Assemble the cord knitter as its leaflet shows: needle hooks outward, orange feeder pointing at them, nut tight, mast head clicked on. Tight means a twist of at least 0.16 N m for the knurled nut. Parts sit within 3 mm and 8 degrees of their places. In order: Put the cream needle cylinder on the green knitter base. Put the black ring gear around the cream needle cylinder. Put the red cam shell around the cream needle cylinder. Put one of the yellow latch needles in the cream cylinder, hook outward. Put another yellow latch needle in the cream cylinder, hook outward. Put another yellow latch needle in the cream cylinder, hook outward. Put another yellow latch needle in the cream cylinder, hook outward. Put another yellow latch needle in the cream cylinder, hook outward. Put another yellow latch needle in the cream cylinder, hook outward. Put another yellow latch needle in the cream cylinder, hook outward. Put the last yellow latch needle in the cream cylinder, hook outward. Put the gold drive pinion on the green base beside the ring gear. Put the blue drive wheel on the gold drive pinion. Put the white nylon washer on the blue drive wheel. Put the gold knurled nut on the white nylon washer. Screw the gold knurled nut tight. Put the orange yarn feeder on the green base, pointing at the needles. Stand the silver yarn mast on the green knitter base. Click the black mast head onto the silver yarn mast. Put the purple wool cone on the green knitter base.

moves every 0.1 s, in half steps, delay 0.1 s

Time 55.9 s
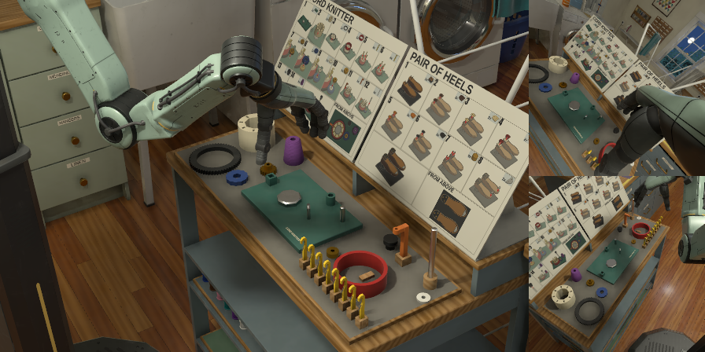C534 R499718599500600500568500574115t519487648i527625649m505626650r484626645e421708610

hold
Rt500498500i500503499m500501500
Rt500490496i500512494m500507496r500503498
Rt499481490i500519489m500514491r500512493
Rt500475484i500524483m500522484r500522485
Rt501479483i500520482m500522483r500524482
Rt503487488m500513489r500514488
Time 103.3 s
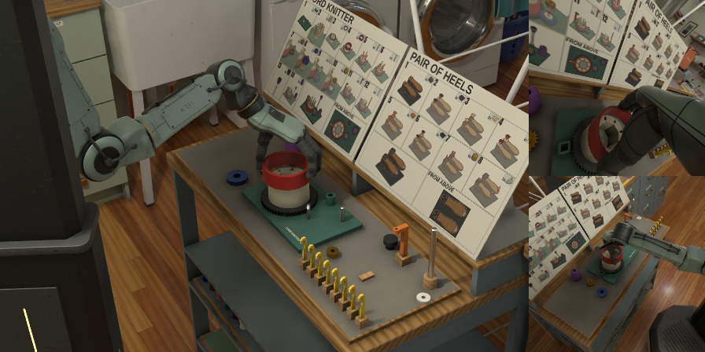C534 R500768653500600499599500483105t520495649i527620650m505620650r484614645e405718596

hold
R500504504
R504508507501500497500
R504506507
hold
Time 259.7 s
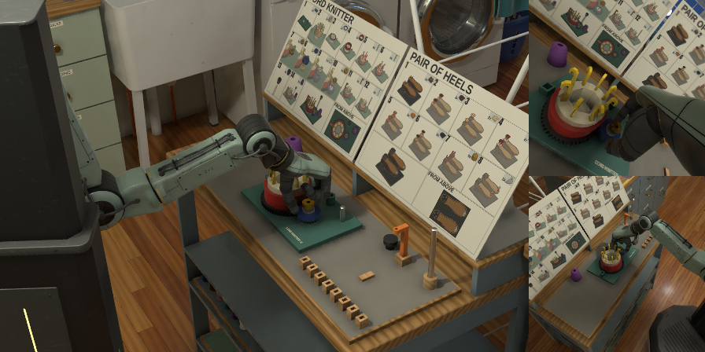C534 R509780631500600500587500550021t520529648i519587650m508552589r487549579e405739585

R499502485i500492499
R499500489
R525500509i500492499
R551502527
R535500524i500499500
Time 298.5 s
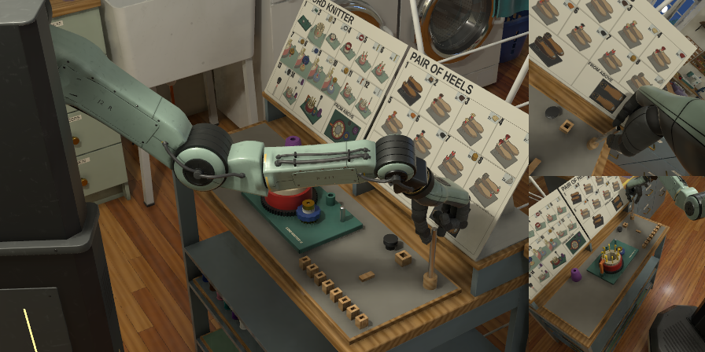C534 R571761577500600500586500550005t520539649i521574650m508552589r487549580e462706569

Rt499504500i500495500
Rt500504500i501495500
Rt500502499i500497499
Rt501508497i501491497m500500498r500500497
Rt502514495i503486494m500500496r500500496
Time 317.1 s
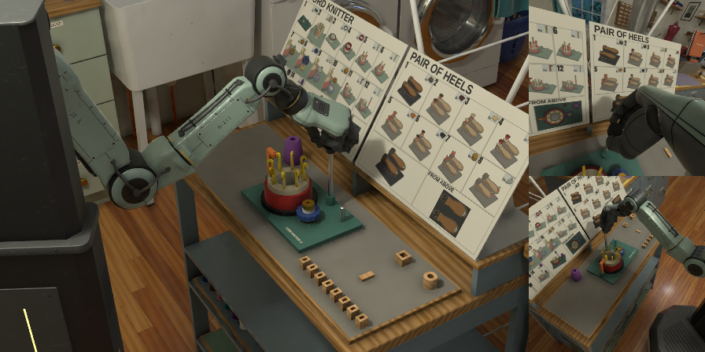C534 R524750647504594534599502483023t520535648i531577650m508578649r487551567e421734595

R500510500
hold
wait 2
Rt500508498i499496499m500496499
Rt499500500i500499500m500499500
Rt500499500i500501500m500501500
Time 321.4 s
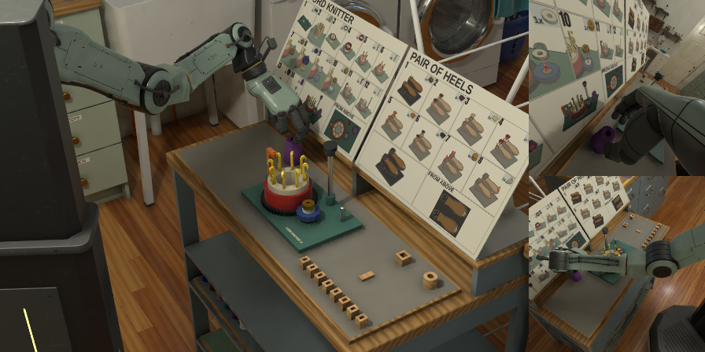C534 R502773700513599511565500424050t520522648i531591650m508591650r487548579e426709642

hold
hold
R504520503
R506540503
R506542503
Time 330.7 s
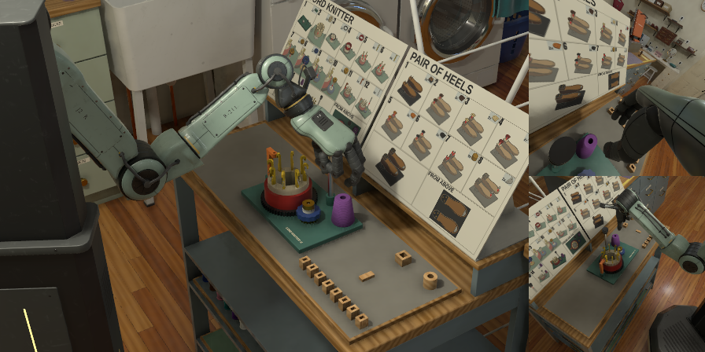C534 R526749620507599508577499436047t519523649i531589650m508589650r487548579e426731597

R480478427488500511500
R484494448491500509500
R490500473
hold
hold
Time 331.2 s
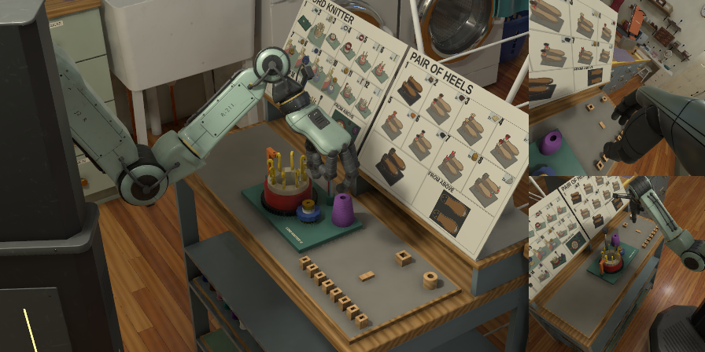C534 R522745605500600501577500436047t519523649i531589650m508589650r487548579e426732594

hold
hold
hold
hold
hold
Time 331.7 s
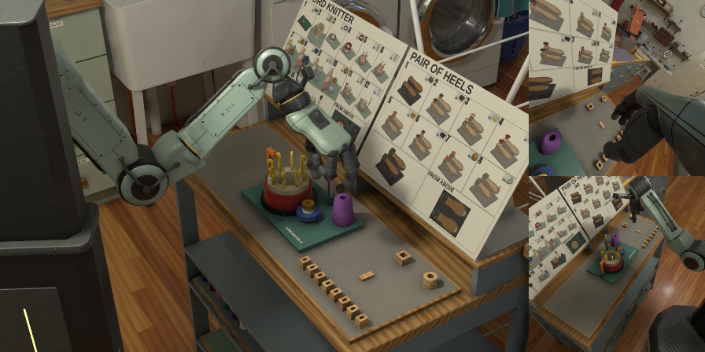C534 R522745605500600500577500436047t519523649i531589650m508589650r487548579e426732594

hold
hold
hold
hold
hold
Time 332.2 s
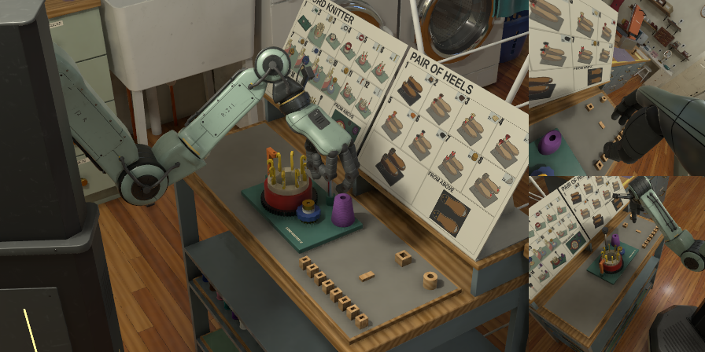C534 R522745605500600500577500436047t519523649i531589650m508589650r487548579e426732594

done
